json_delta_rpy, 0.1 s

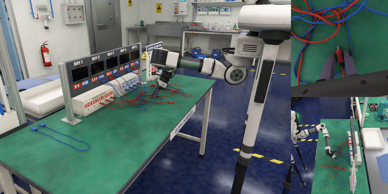R 737 -160 16, 43 25 -87, 53 -85 2, 21. Base. Camera 165 1074 587, 42 -82 -39, -89 -46 -1

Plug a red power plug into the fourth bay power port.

{"arm": {"grip": 0.00}}
